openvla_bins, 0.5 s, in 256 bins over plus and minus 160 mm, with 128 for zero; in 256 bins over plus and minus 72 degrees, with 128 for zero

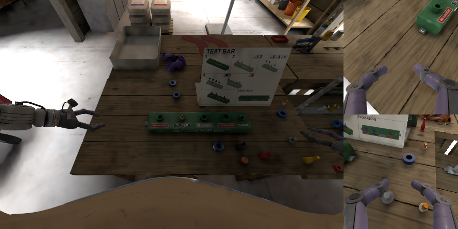R 615 78 566, -18 -34 92, 97 -19 12, 38, tips 0 -28 146, 0 27 147. L -325 23 566, 49 7 87, 64 64 -42, 48, tips 0 33 146, 0 -32 147. Base. Head 0 57. Camera 603, 0 -54 -84

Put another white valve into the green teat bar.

147 142 113 115 146 155 77 128 128 128 128 128 128 128 128 128 128 128 128 98 128 128 128 128 128 128 128 128 128 128 128
